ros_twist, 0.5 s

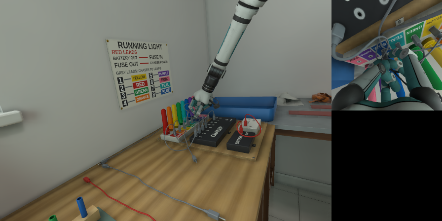R 689 -263 68, 50 3 -86, 85 16 50, 23, tips 0 31 92, 20 -6 147, 10 -6 122, 7 -15 111, -19 -6 146. Base. Camera 308 489 319, 59 -77 -24, -80 -58 -13

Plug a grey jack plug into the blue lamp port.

twist: {linear: {x: 0.003, y: -0.001, z: 0.011}, angular: {x: 0.07, y: 0.14, z: -0.04}}
gripper: {position: 0.024}
thumb: {thumb_x: 0.000, thumb_y: 0.000, thumb_z: 0.000}
index: {index_x: 0.000, index_y: 0.000, index_z: 0.000}
middle: {middle_x: 0.000, middle_y: 0.000, middle_z: 0.000}
ring: {ring_x: 0.000, ring_y: 0.000, ring_z: 0.000}
little: {little_x: 0.000, little_y: 0.000, little_z: 0.000}
cmd_vel: {linear: {x: 0.000, y: 0.000}, angular: {z: 0.000}}
